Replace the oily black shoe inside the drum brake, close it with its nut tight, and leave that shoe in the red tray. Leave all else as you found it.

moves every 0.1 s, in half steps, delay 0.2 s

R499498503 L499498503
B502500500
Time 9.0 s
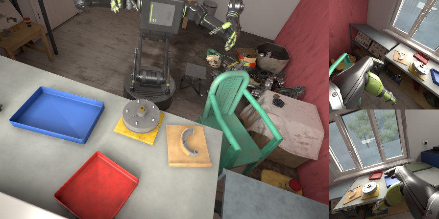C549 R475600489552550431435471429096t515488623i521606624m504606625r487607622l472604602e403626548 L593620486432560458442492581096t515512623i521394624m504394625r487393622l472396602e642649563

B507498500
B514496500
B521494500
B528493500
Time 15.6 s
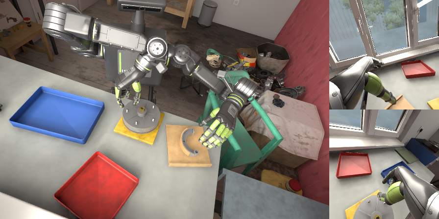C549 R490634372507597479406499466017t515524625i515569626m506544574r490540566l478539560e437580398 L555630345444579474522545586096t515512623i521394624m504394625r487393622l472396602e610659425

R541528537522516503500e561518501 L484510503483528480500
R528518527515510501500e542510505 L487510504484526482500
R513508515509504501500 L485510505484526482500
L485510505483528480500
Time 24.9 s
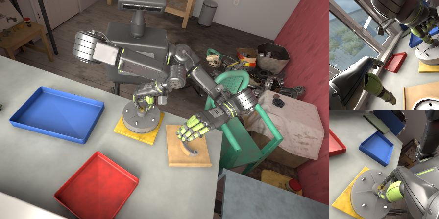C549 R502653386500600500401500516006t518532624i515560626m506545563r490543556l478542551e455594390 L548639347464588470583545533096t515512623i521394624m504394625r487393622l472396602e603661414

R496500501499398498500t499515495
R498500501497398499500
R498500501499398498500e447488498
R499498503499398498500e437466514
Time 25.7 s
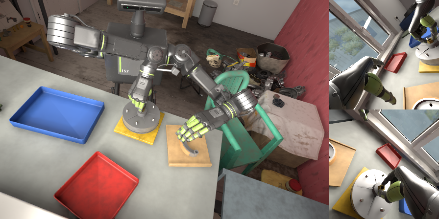C549 R502653385499600500478500402006t517532624i515560626m506545563r490543556l478542551e437585393 L548639347464588470583545533096t515512623i521394624m504394625r487393622l472396602e603662414

R497498503501398497500
R497498503499400498500
R497498503499400498500t498514496
R497500503501404497500
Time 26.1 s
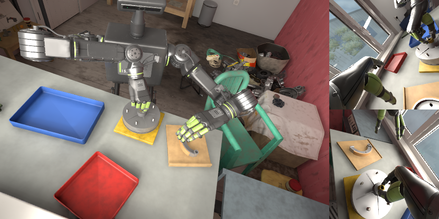C549 R502653385499600500551500414006t517532624i515561626m506545563r490543556l478542551e417596387 L548639347464588470583545533096t515512623i521394624m504394625r487393622l472396602e603661414

R496498501501422497500
R496498501501442497500
R498500501501468497500
hold
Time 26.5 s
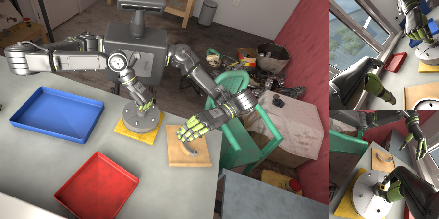C549 R502653385499600499592500461006t516533624i515561626m506545563r490543556l478542551e404610385 L548639347464588470583545533096t515512623i521394624m504394625r487393622l472396602e603662414

R496498501502498499500
Re499496503
hold
hold
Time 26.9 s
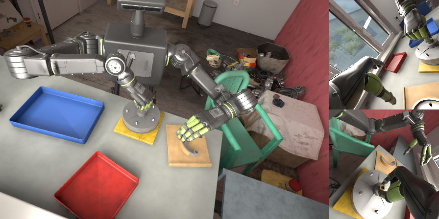C549 R502653385500600499596500471006t515532624i515561626m506545563r490543556l478542551e403613384 L548639347464588470583545533096t515512623i521394624m504394625r487393622l472396602e603662414

Rt499511497i502487496
R498500501502506499500t500504499i501495499
R498500501503524501500t500499500i500501500
R496500501501546502500t500497500i500503500
R497500503501570502500t500495500i499505500
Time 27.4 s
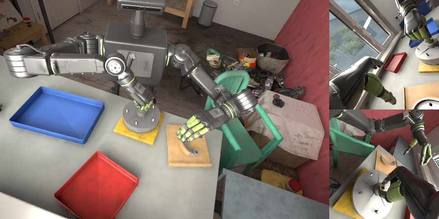C549 R502653385500600500595499469006t515532624i515561626m506545563r490543556l478542551e402613385 L548639347464588470583545533096t515512623i521394624m504394625r487393622l472396602e603662414

R499498503500588500500t500492500i499508499m500500502r500499502l500500502
R499496503500600500500t500495500i500507499m500499507r500498506l501498505e574424514
R499498503501606502500i500503500m500499505r500498504l500498503
R499498503501610502500m500499508r500498506l501498505
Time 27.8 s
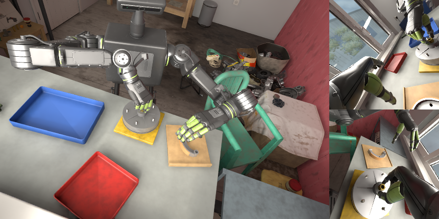C549 R502654385500600500570500429014t515527625i515567626m506545563r490543556l478542551e408603386 L548639347464588470583545533096t515512623i521394624m504394625r487393622l472396602e603662414

R499498503501610502500i500498500r500499505l500500503
R497498503501610502500m500500505e605460525
R497498503501608502500l500500502
R499498503501610502500r500500501l501499502
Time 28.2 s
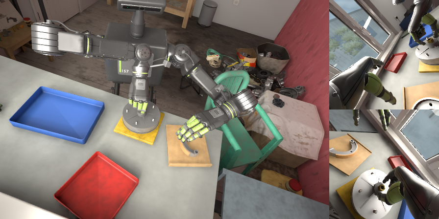C549 R502653385500600500498500400018t515524624i515570626m507543572r490540563l478540557e429590390 L548639347464588470583545533096t515512623i521394624m504394625r487393622l472396602e603662414

R499500503501610502500r500500501l501500501
R499500503500608500500l501500501
R499498503500608500500e548528493
R499498503500608500500
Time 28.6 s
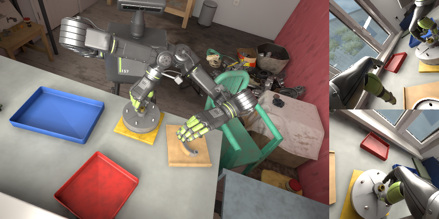C549 R501653385500600500427500432017t515524624i515569625m507544574r490540566l479539559e447586394 L548639347464588470583545533096t515512623i521394624m504394625r487393622l472396602e603662414

R499500503503608501500e524534484
R499498503502608499500
R499500503500608500500e491538473
R499500503500608500500e471558457
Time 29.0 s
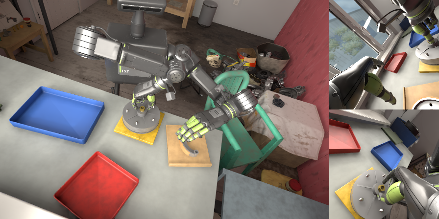C549 R502653385500600500400500506017t515524624i515569625m507544574r490540566l479539560e455592392 L548639347464588470583545533096t515512623i521394624m504394625r487393622l472396602e603662414

R499500503500608500500e456558455
R498498501501608502500e447546465
R498498501503608501500
R498498501502608499500
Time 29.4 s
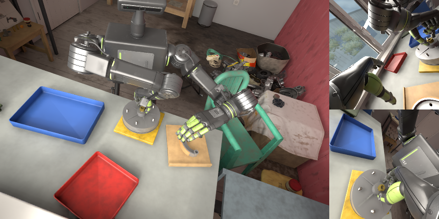C549 R502654386500600500434500575017t515524624i515569625m507544574r490540566l479539560e450602384 L548639347464588470583545533096t515512623i521394624m504394625r487393622l472396602e603661414

R498496501500610500500
R498496501500608500500
R498496501499606498500
R496498501499598498500
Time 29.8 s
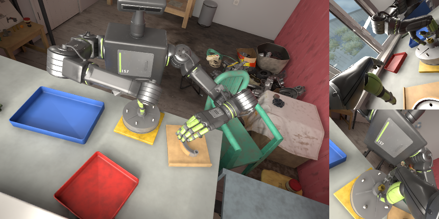C549 R502654385499600500509500600017t515524624i515569625m507544574r490540566l479539560e433603382 L548639347464588470583545533096t515512623i521394624m504394625r487393622l472396602e603662414

R496498501499582498500
R499498503499552498500
R499496503
R498498501498504501500
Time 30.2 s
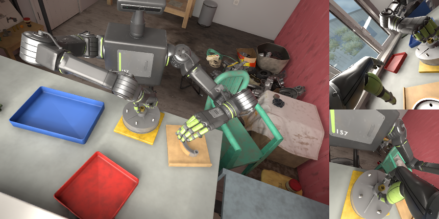C549 R502654385500600501572500570017t515524624i515569625m507544574r490540566l479539560e416597387 L548639347464588470583545533096t515512623i521394624m504394625r487393622l472396602e603662414

hold
hold
R497498503500496500500t500504500i500496500
R497498503500492500500t500505500i500495500
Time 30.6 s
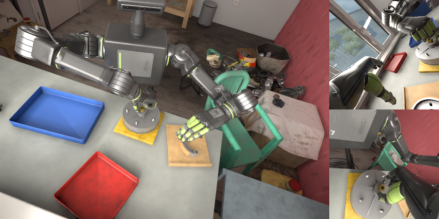C549 R502654385500600500578500562017t515524624i515569625m507544574r490540566l479539560e414595388 L548639347464588470583545533096t515512623i521394624m504394625r487393622l472396602e603662414

R499498503500492500500t500505500i500495500
Rt500505500i500495500
R498498501499498498500t500504500i501495500
R498498501499494498500t500502500i501495500
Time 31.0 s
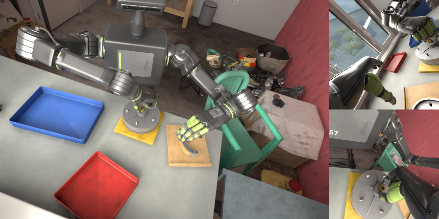C549 R502653386500600500576500565011t515529624i515565625m507544574r490540566l479539560e415596388 L548639347464588470583545533096t515512623i521394624m504394625r487393622l472396602e603662414

R499498503500476500500i500498500
R499500503500454500500t500506498i500494498r500500499l500500499
R499500503498426501500t500512496i501489496m500500497r500500497l500500497
R499500503498402501500t500516495i502486495
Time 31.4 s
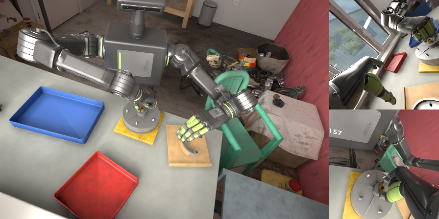C549 R502653386500600500570500571008t516530625i516562626m507544574r490540566l479539560e417597387 L548639347464588470583545533096t515512623i521394624m504394625r487393622l472396602e603662414

R499500503500392500500t500514496m500500497r500500497
R497500503500390500500i502486495m500500497r500500497l501501498e596518492
R497500505498390501500m500500497l501501498
R497500505498388501500m500500497r500500497l501501498
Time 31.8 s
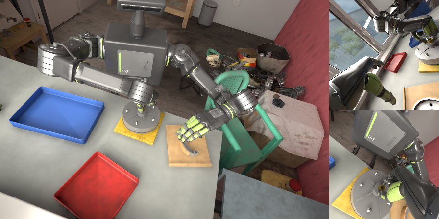C549 R502653385500600500513500599005t516532624i515561625m507544571r490540563l479540557e432604381 L548639347464588470583545533096t515512623i521394624m504394625r487393622l472396602e603662414

R497500503498390501500m500500497r500500497l500500498e573480523
R497498503498390501500e563438545
R497498503498390501500m500500497r500501497l500500498e550430551
R496498501498390501500e530450541
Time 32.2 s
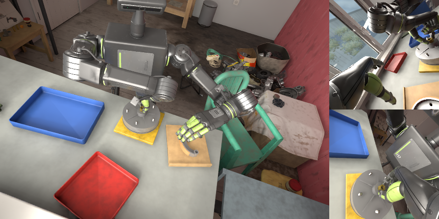C549 R502653385501600500436500577006t516532624i516561625m507544568r490540560l479541554e449604383 L548639347464588470583545533096t515512623i521394624m504394625r487393622l472396602e603662414

R496498501498390501500m500500497l500501498
R496500501497390499500
R496500501499390498500m500501498r499501499e477484501
R496498501500390500500
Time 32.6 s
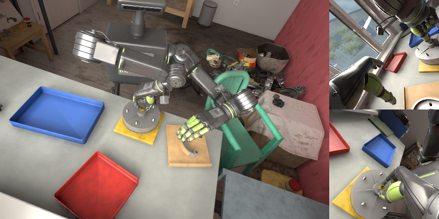C549 R502653385500600500400500508006t516532624i516560625m507544565r490541557l479541552e455593391 L548639347464588470583545533096t515512623i521394624m504394625r487393622l472396602e603662414

R496498501498390501500
R498498501497390499500e440472509
R496498501499392496500e428456523
R497498503499392498500
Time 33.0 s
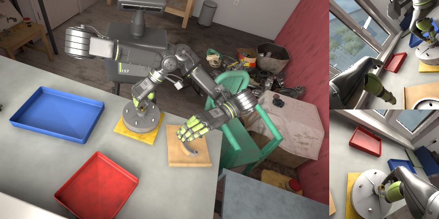C549 R502653385499600501426500433006t516531624i516560625m507545563r490542556l478541551e447591390 L548639347464588470583545533096t515512623i521394624m504394625r487393622l472396602e603661414

R497498503499390498500
R497498503499390498500
R497498503499390496500
R497498503499390496500
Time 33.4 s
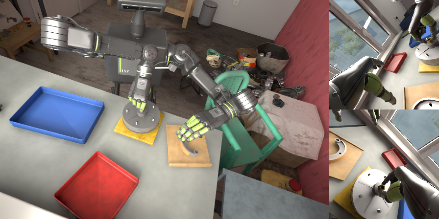C549 R502653385499600501497501400006t516532624i515561625m507545563r490542556l478541551e430588391 L548639347464588470583545533096t515512623i521394624m504394625r487393622l472396602e603662414

R497498503499394498500
R499498503499398498500
R498498501501414496500
R496498501501436496500
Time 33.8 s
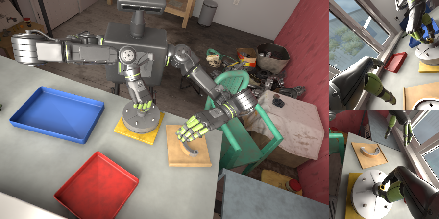C549 R502653385499600500569501428006t516533624i515562625m507545563r490542556l478541551e409602386 L548639347464588470583545533096t515512623i521394624m504394625r487393622l472396602e603662414

R498498501501462497500
R498498501501484497500
hold
hold
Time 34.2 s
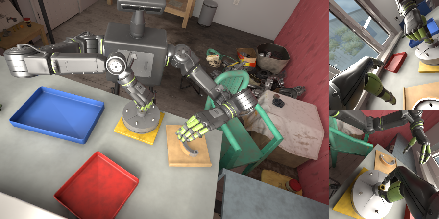C549 R502653385499600500595500469006t516532624i515561625m507545563r490542556l478541551e403613385 L548639347464588470583545533096t515512623i521394624m504394625r487393622l472396602e603662414

R498498501500502500500t500511496i502487496r500501499
R498498501500506500500t500505499i501495499
R498498501500522500500t500499500i500501500r500499500
R496498501500544500500t500497500i500503500r500499500
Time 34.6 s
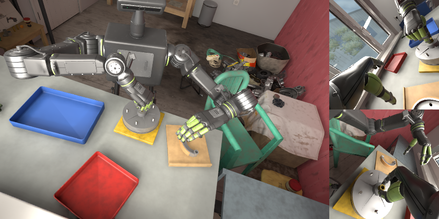C549 R502653385500600500595500470006t516532624i515561625m507545563r490542556l478541551e403613384 L548639347464588470583545533096t515512623i521394624m504394625r487393622l472396602e603662414

R497498503501570502500t500496500i499505500e527440512
R497498505501588502500t500493500i500507500m500499504r500499502l500500502
R499498504501600502500t500495500i500506500r500499506l500499503
R499498503500606500500i500503500m499499508r500499505l501498506
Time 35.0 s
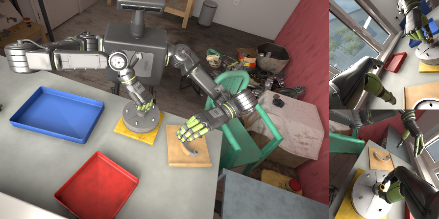C549 R502653385500600501582500442010t516529624i515565625m507545563r490541556l478541551e405606386 L548639347464588470583545533096t515512623i521394624m504394625r487393622l472396602e603662414

R499498503501610502500m499499507l501498505e605434521
R499498503501610502500i500499500m500500506r500500502l500500503
R499498503501608502500m500500502r500500502l500500502
R499500503501608502500m500500502r500500502l500500502
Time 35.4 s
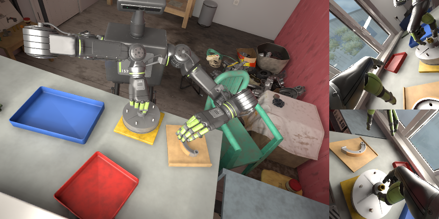C549 R502653385500600501518501402017t515525624i515570625m506543570r490540562l479539557e423592389 L548639347464588470583545533096t515512623i521394624m504394625r487393622l472396602e603662414

R497500503501610502500r500500502e591484521
R497500503501610502500r500500502
R499498503501608502500r500500502
R499500503502608499500e549534488
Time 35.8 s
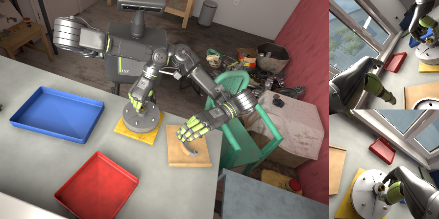C549 R502653385500600500442500419017t515524624i515570625m506543573r490540564l478539559e444586393 L548639347464588470583545533096t515512623i521394624m504394625r487393622l472396602e603661414

R499498503500608500500e533544479
R499498503501608502500
R499498503500608500500
R499500503500608500500e492534475
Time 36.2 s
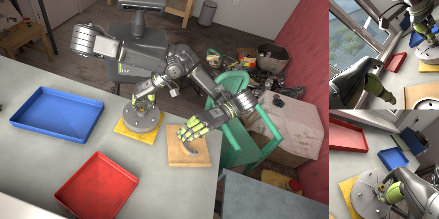C549 R502653385500600500401500485017t515524624i515569625m506543574r490540566l478539559e454591392 L548639347464588470583545533096t515512623i521394624m504394625r487393622l472396602e603662414

R499500503502608499500e471558457
R498500501502608499500e456558455
R498498501500608500500e442548464
R499496503501608502500
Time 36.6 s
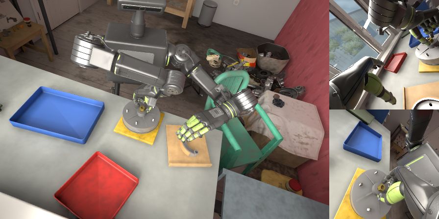C549 R502653386500600500421500561017t515524624i515569625m506543574r490540566l478539559e452599387 L548639347464588470583545533096t515512623i521394624m504394625r487393622l472396602e603662414

R499498503501610502500
R498498501500608500500
R496498501499608498500
R496496501499608498500
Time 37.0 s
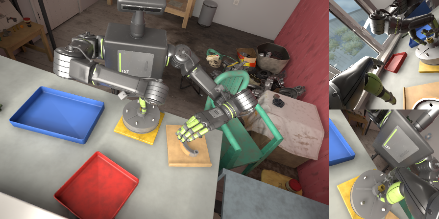C549 R502653386499600500489500599017t515524624i515569625m506543574r490540566l478539559e438604382 L548639347464588470583545533096t515512623i521394624m504394625r487393622l472396602e603662414

R498496501500598500500
R498496501499582498500
R498498501499552498500
hold
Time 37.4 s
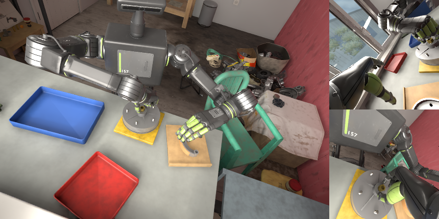C549 R502653386499600500562500579017t515524624i515569625m506543574r490540566l478539559e420599385 L548639347464588470583545533096t515512623i521394624m504394625r487393622l472396602e603662414

hold
hold
R497498503500500500500t500503500i500496500
Rt500505500i500495500
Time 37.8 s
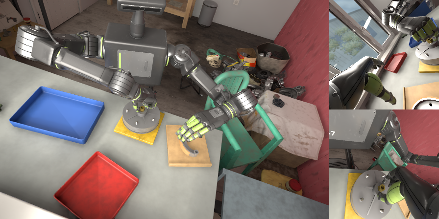C549 R502653385500600501578500562017t515524624i515569625m506543574r490540566l478539559e415596388 L548639347464588470583545533096t515512623i521394624m504394625r487393622l472396602e603662414

Ri500495500
Rt499504500i500495500
Rt499504500i500495500
R499498503497494499500i500495500
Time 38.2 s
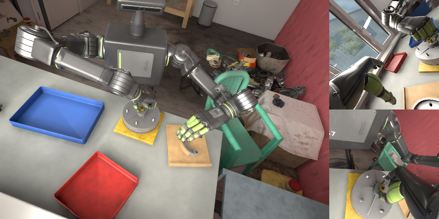C549 R502653386500600501578500562011t516528624i515565626m506543574r490540566l478539559e414596388 L548639347464588470583545533096t515512623i521394624m504394625r487393622l472396602e603662414

R499498503497476499500t500499500i500498500
R499498503500452500500t501505499i501494498
R498500501500424500500t501511497i502489496m500500497r500500497l501500498
R499500503500402500500t501515496i502485495
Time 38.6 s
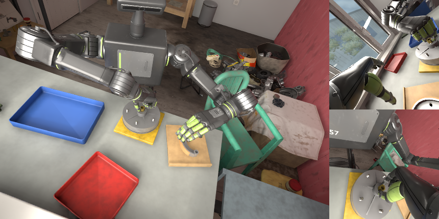C549 R502653386500600500573500568007t515530625i515562626m506543574r490540566l478539559e416597388 L548639347464588470583545533096t515512623i521394624m504394625r487393622l472396602e603662414

R499500503498394501500i502486495m500500497r500500497l501500497e597524481
R497500503498392501500i502485495m500500497r500500497
R497500503498390501500m500500497l501500498
R497500503500390500500t500514495m500500497r500500497l500500498
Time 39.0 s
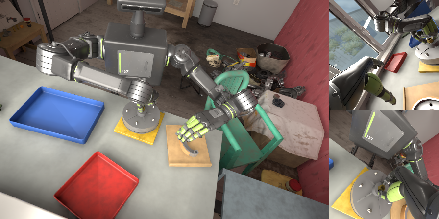C549 R502653385500600500516500599005t516532624i515561625m506543571r490540563l479539557e431603382 L548639347464588470583545533096t515512623i521394624m504394625r487393622l472396602e603662414

R497500503498388501500e576484520
R499500503498388501500m500500497r500501497l500500498e567440544
R499498503496388501500e555426554
R496498501498390501500m500500497r500501498l500501498e532446542
